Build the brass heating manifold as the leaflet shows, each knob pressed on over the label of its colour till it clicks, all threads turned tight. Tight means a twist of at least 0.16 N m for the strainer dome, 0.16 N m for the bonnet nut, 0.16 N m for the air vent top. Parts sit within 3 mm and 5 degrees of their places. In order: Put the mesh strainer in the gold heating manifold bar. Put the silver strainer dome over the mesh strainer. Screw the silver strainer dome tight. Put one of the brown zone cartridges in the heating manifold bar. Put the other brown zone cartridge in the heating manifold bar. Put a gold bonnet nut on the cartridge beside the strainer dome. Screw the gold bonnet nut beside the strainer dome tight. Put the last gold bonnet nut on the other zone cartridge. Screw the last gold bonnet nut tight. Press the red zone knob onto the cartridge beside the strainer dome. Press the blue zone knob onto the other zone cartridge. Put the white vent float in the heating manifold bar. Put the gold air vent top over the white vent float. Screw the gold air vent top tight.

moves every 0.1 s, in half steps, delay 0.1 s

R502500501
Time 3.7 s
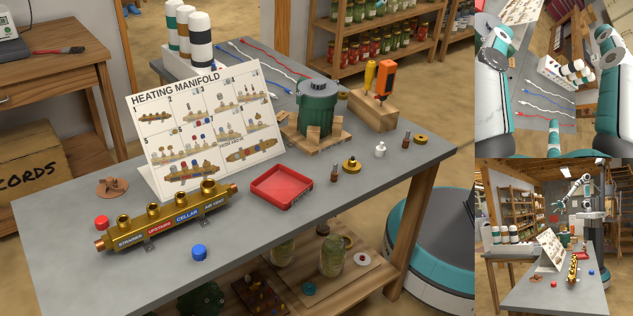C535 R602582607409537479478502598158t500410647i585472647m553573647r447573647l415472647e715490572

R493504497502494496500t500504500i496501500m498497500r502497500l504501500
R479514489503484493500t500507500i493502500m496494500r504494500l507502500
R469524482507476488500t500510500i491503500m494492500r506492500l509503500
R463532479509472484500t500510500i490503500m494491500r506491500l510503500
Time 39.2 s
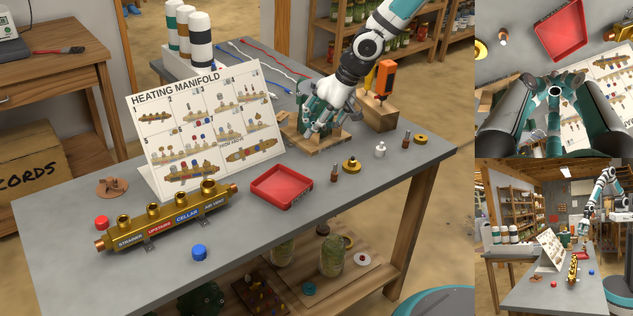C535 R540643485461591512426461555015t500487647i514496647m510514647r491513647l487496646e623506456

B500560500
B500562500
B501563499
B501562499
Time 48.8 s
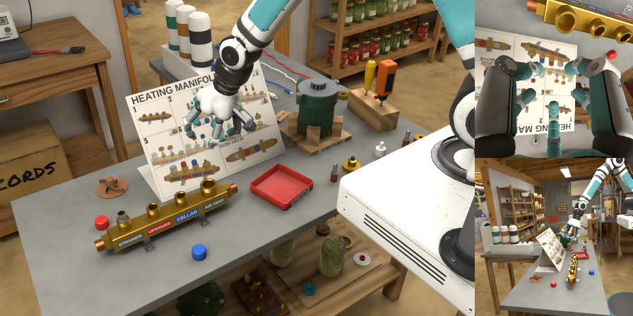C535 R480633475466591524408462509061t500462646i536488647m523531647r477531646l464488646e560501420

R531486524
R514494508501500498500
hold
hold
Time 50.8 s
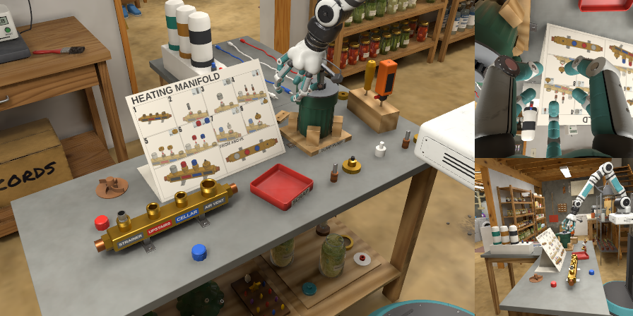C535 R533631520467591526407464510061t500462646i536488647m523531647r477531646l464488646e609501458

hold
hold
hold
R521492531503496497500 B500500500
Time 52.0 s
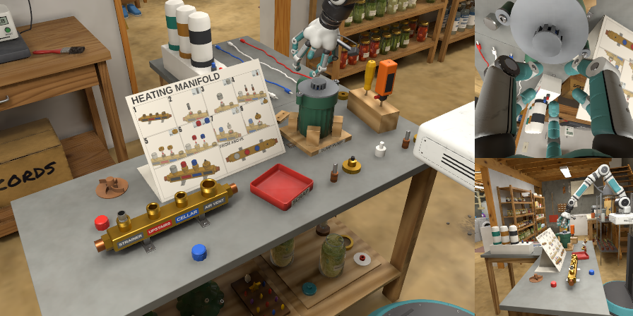C535 R551625553474590534403476490061t500462646i536488647m523531647r477531646l464488646e614503470

R554482596509488489500
R554482596506488487500
R555484594504488486500
R554482596500486485500
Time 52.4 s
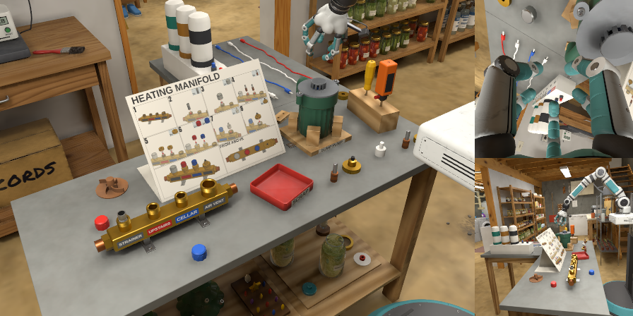C535 R562622574479591536403486480061t500462646i536488647m523531647r477531646l464488646e616508479

R552486595496486483500
R549510592493484482500
R543538580488482482500
R530570555485482485500
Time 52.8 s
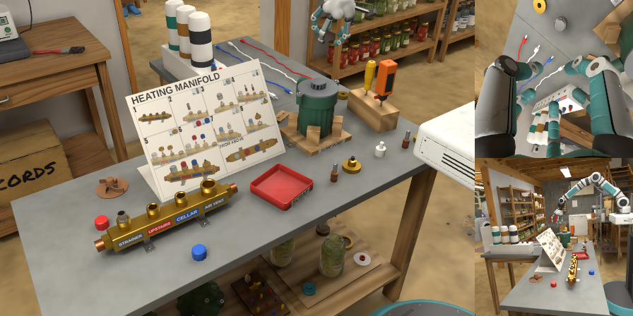C535 R573622594487594530405497469061t500462646i536488647m523531647r477531646l464488646e617520493

R518592530482482486500
R506604511481482487500
R501608503482484490500
R500608500482484490500
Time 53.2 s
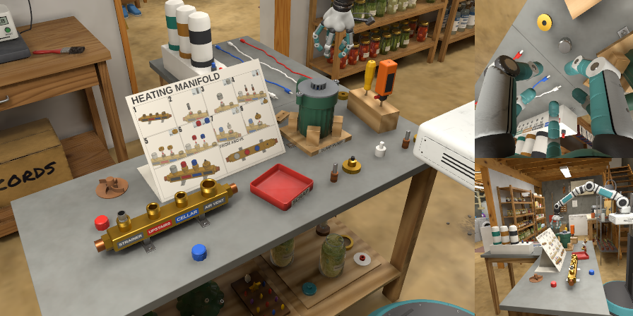C535 R576643600494599515410501456061t500462646i536488647m523531647r477531646l464488646e613540505

R500604500482484490500
R500590500485488494500
R501570498489490495500
R503536499495494498500
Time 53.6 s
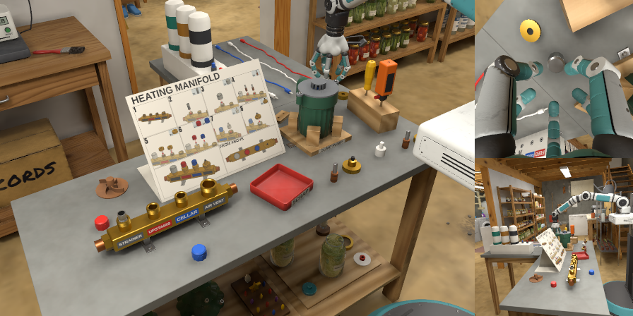C535 R576664600499600502415500447061t500462646i536488647m523531647r477531646l464488646e610561512

hold
hold
hold
R501526498
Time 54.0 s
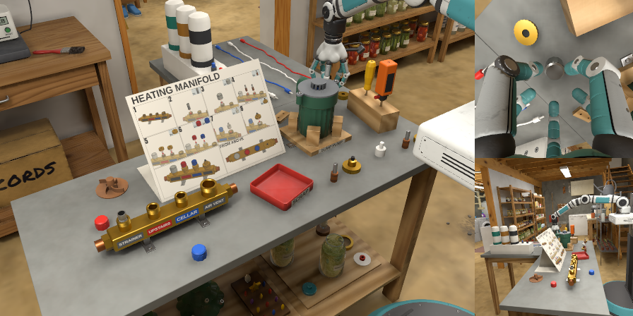C535 R576667600500600500416500445061t500462646i536488647m523531647r477531646l464488646e610563512

R499552497498500499500
R500560496
R501548498
R502542496
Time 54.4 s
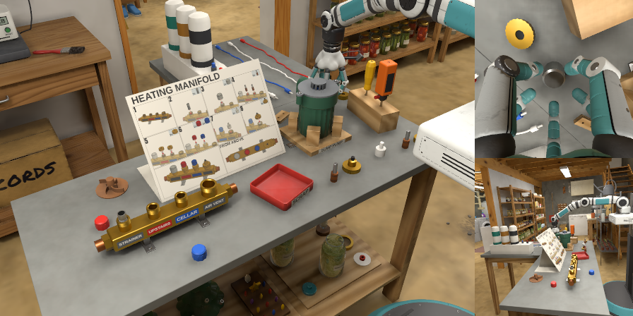C535 R576678600500600499416500445061t500462646i536488647m523531647r477531646l464488646e610573513

R502538496
R501524498
hold
hold
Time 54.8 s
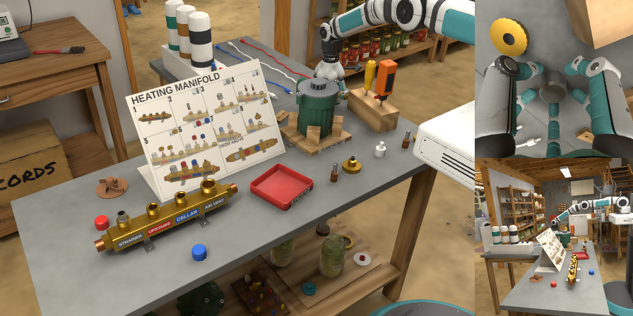C535 R576685600500600499416500445061t500462646i536488647m523531647r477531646l464488646e610579514

Rt500501500i498501500m499499500r501499500
Rt500505500i495502500m497496500r503496500l504501500
hold
Rt500505500i495501500m497496500r503496500
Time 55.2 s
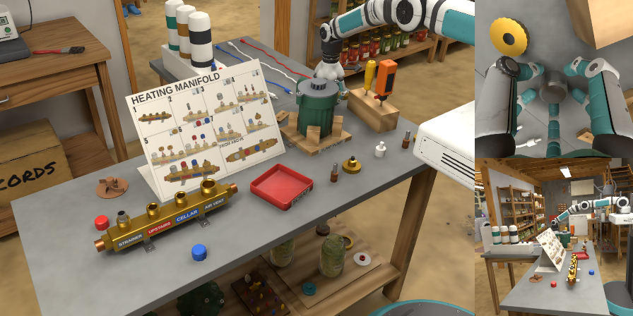C535 R576684600500600500416500445054t500466646i533490647m521528647r479528646l466489646e610578514

Rt500505500i495501500m497496500r503496500l504501500
Rt500505500i495501500m497496500r503496500l503501500
Rt500505500i495502500m497496500r503496500l503502500
Rt500505500i495502500m497496500r503496500l504502500
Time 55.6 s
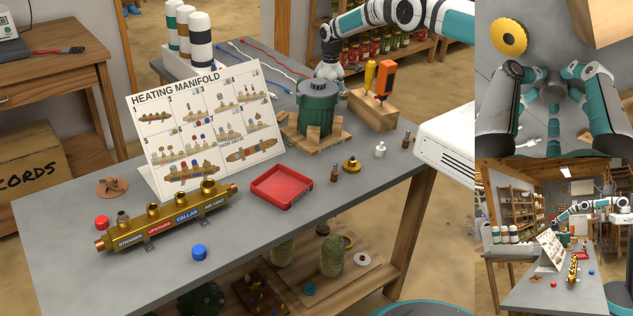C535 R576684600500600500416500445043t500471646i527491647m518524647r483524646l470490646e610578514

Rt500505500i495502500m497496500r503496500
Rt500505500i498501500m497496500r500499500l504501500
Rt500499500i500500499m499500500l504501501
Ri500500499m500500499r500500499l504501500
Rt500508496i489504495m493491495r507491495l508502496
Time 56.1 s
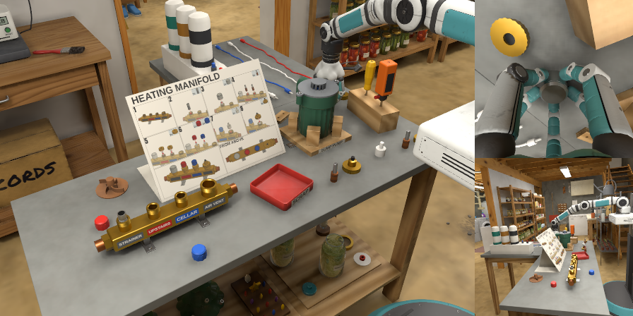C535 R576684600500600500416500445040t500473647i526491647m516522647r483523647l474491647e610578514

Rt500520490i474509486m484478485r516478486l522507486
Rt500525487i468511480m480473480r519473481l529510481
Rt500523488
Ri470510481l527510483
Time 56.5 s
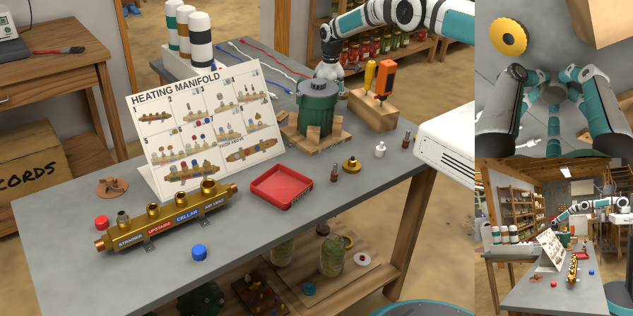C535 R576685600500600499416500445035t500476646i523493646m514521646r484522646l476492645e610578514

Rm483473480
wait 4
R502496496
hold
Rm483472480l526511483
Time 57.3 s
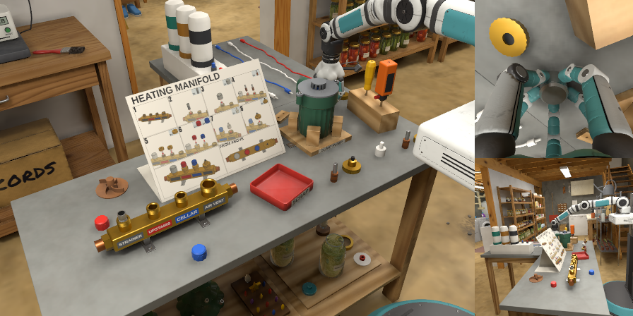C535 R576684599500600500416500445035t500476646i523492646m514521646r484522646l476492645e610578513

hold
hold
R503464499504494502500
R503428499507486503500
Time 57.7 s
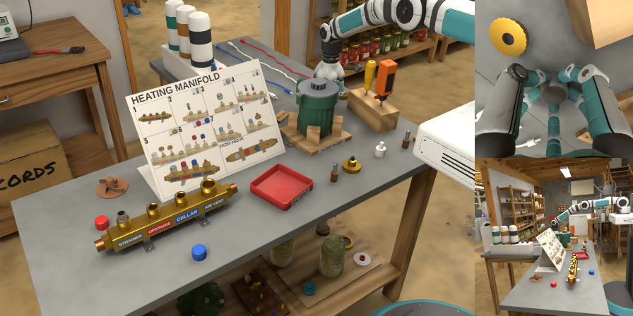C535 R576682599500600500417500444035t500476646i523492646m514521646r484522646l475492645e610575513

R501398498511482505500t500523486i469511479m482471478r520472479l528512482
R502392495512480503500t500525486i468511478m481469477r521471478l529512481
R502386496512478503500t500527483i464512474m479467473r523468474l533513477
R501388498510478502500t500530481i461513470m477464469r524465470l536514473
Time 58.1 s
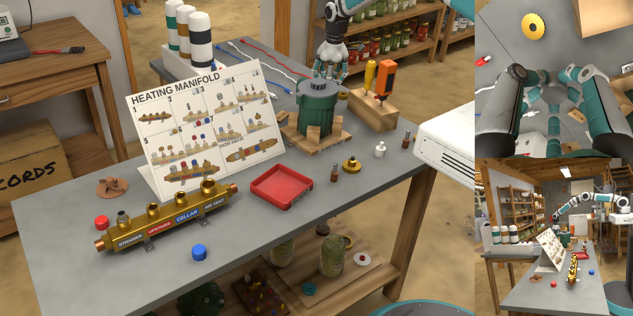C535 R576660599497600509426504432035t500476646i523492646m514521646r485522646l476492645e611550509

R503388499510480502500
R503388499511480500500
R503388497513478501500i462514470l535514474
R502390496513478501500
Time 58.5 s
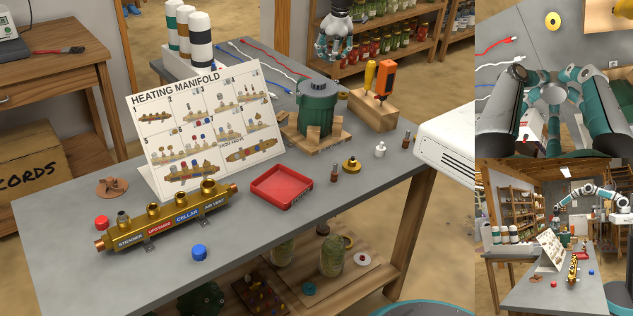C535 R576636600493598517438509422034t500476646i523492646m514521646r485522646l476492645e614533502

R499390493513478501500
R493394486513476499500
R478412466513472499500
R460438443513472499500
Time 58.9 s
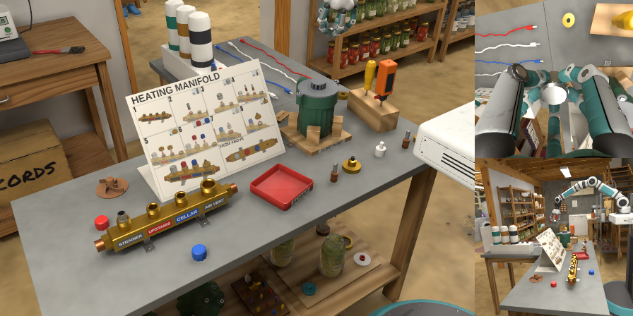C535 R574614596489596525454518413035t500476646i523492646m514521646r485522646l476492645e617519492

R445472426513472501500
R439498416510474502500
R438516414510476502500
R438520414508476501500
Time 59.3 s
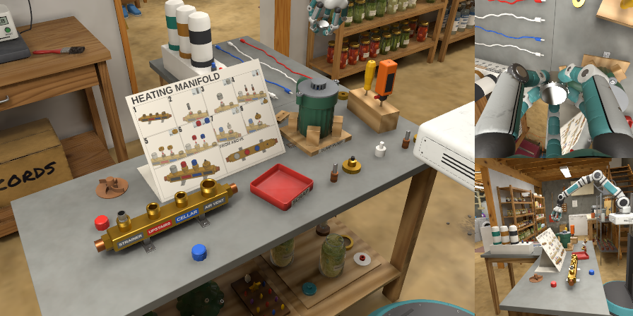C535 R560613580483594531471526408035t500476646i523492646m514521646r485522646l476492645e615509480

R439520414507476503500
R439520414507476503500
R439520414507478503500
R438520414505478502500
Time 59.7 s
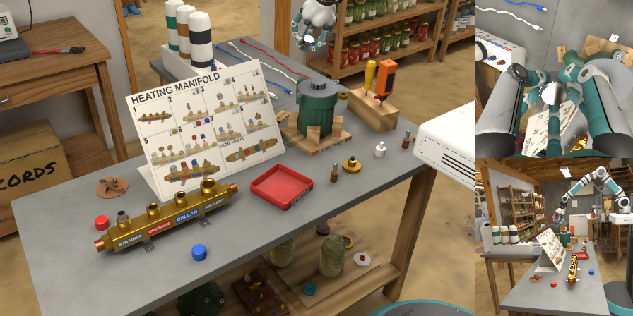C535 R546618561476591533487531406034t500476646i523492646m514521646r485522646l476492645e612505471

R439520416505476502500
R439520416504476502500i462515470l534515475
R439520416502476501500
R439520414500476500500
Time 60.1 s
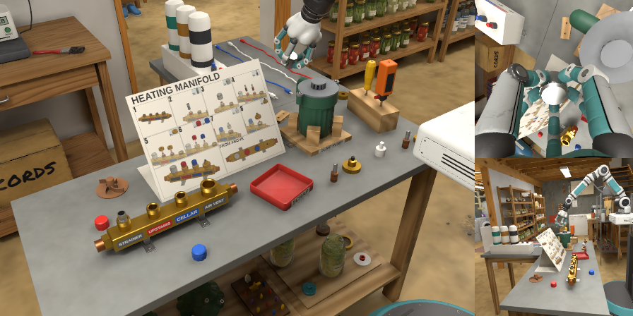C535 R531622543470590531504534406035t500477646i523492646m514521646r485522646l476492645e607504466

R439520414500476500500
R437518415500476500500
R437518415500476500500
R439520416500476500500
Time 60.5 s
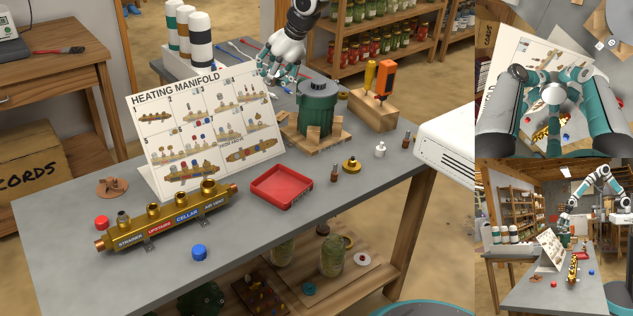C535 R517627525466590526521534408035t500477646i523492646m514521646r485522646l476492645e601505461

R439520416502478501500t499529481m477464468r523464469
R437518415502478501500
R439520414502476501500
R439520414502476501500
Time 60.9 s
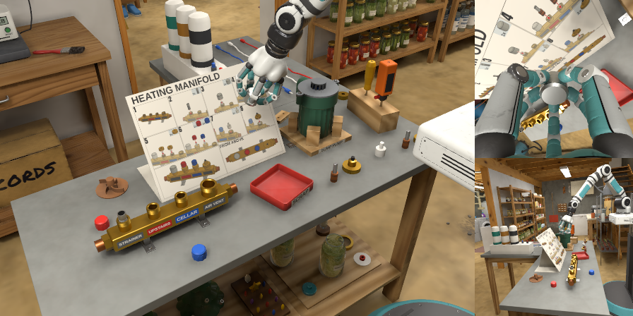C535 R502632506462590521536536414035t500477646i523493646m514521646r485522646l476492645e594508457

R439518416502476501500
R437518415502476501500
R439520416502476501500
R439518416501476503500
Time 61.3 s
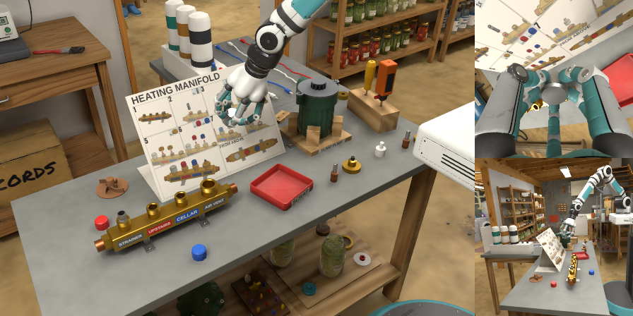C535 R488637488459590516551537422035t500477646i523493646m514521646r485522646l476492645e586513452

R439518416501478503500
R440518417502478501500
R449516427504480502500
R461510446504484502500
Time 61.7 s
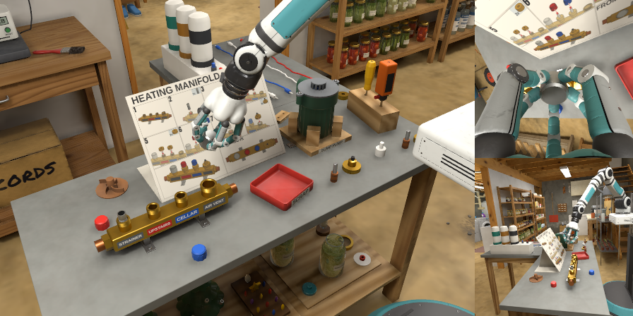C535 R475642471456589511563539432035t500477646i523493646m514521646r485522646l476492645e578519446

R481504470
Rt499529481i462516470l533515476
hold
R504494502499500502500
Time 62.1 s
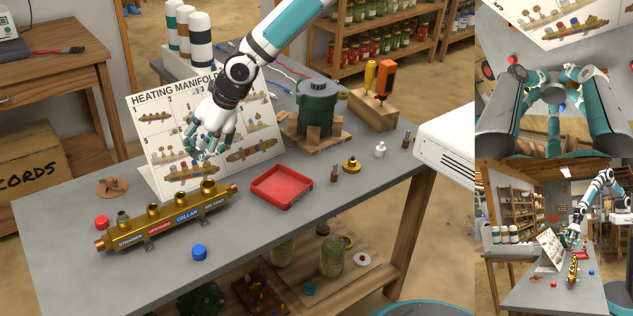C535 R472643467456589510565539435035t500477646i523493646m514521646r484522646l476492645e576520445

hold
hold
R503498499
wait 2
R504498502
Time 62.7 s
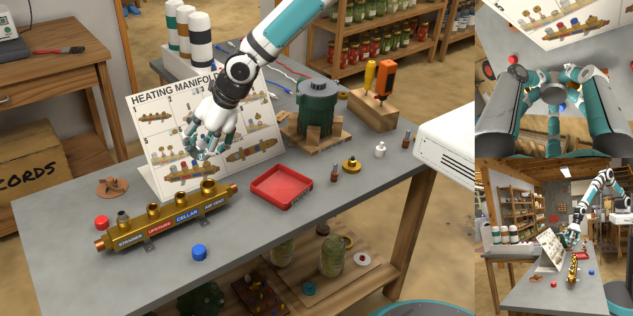C535 R472643467455589510565540435035t500477646i523493646m514521646r484522646l476492645e576520445

hold
hold
hold
B500502500
B499509500
